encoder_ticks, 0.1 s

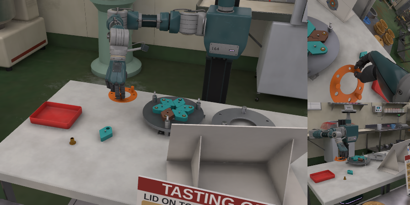R joints 98 77 -93 102 85 -67 15, 525 -349 105, -15 -5 -99, 97 20 -15, 5, tips 15 37 124, 24 56 126, 6 57 125, -10 42 56, -22 42 51. Torso joints 629. Base. Camera 1511 37 718, -83 -21 -52, -26 97 2
3166,2921,985,3211,3013,1287,2216,5,15,37,124,24,56,126,6,57,125,-10,42,56,-22,42,51,629,0,0,2048

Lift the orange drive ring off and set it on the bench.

3120,2945,975,3172,3018,1343,2151,0,16,48,121,22,50,124,6,51,123,-11,43,56,-21,42,51,629,0,0,2048
